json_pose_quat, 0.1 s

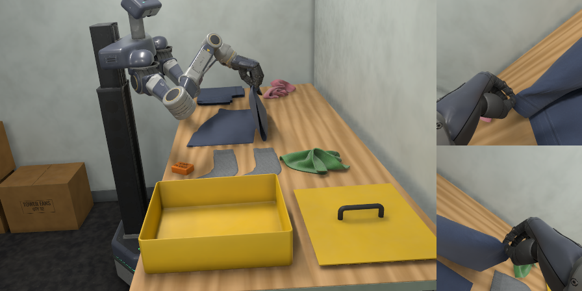R 522 -223 245, 24 0 -97, 97 0 24, 0, tips 15 47 121, 23 58 126, 3 55 125, -12 50 122, -28 52 109. L 525 203 140, 24 0 -97, -97 0 -24, 0, tips 20 -49 121, 22 -60 126, 4 -46 121, -12 -49 122, -28 -51 109. Base. Camera 435 -1820 639, -5 93 -38, 100 2 -8
{"right": {"position": [0.522, -0.223, 0.245], "rotation": [0.084, 0.701, 0.703, 0.085], "gripper": 0.000, "thumb": [0.015, 0.047, 0.121], "index": [0.023, 0.058, 0.126], "middle": [0.003, 0.055, 0.125], "ring": [-0.012, 0.050, 0.122], "little": [-0.028, 0.052, 0.109]}, "left": {"position": [0.525, 0.203, 0.140], "rotation": [0.086, -0.703, 0.701, -0.084], "gripper": 0.000, "thumb": [0.020, -0.049, 0.121], "index": [0.022, -0.060, 0.126], "middle": [0.004, -0.046, 0.121], "ring": [-0.012, -0.049, 0.122], "little": [-0.028, -0.051, 0.109]}, "base": [0.000, 0.000, 0.000]}

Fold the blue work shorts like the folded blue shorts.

{"right": {"position": [0.537, -0.224, 0.245], "rotation": [0.085, 0.701, 0.703, 0.086], "thumb": [0.021, 0.078, 0.101], "index": [0.019, 0.033, 0.114], "middle": [0.005, 0.043, 0.119], "ring": [-0.012, 0.051, 0.122]}, "left": {"position": [0.540, 0.203, 0.140], "rotation": [0.087, -0.703, 0.700, -0.085], "thumb": [0.021, -0.079, 0.101], "index": [0.019, -0.032, 0.114], "middle": [0.005, -0.045, 0.120], "little": [-0.027, -0.051, 0.109]}, "base": [-0.014, 0.000, 0.002]}
